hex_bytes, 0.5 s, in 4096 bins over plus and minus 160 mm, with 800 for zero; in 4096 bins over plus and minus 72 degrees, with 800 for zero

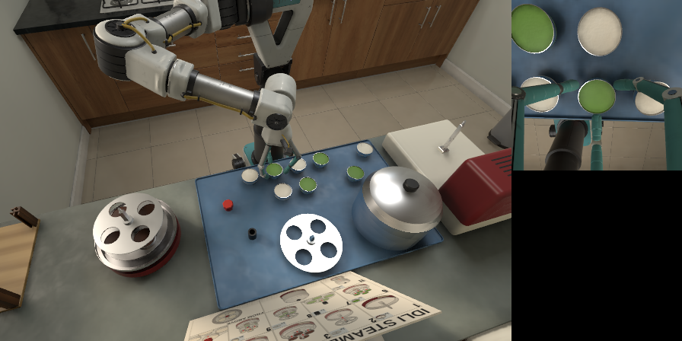R 53 698 551, 0 100 0, -98 0 20, 57, tips 0 -36 199, 30 17 200, -30 17 199. Base. Camera 734, -1 79 62, 100 1 0

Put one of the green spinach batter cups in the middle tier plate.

800800800800800800CF38008B27ED72B7807DE8C97847DF800800800
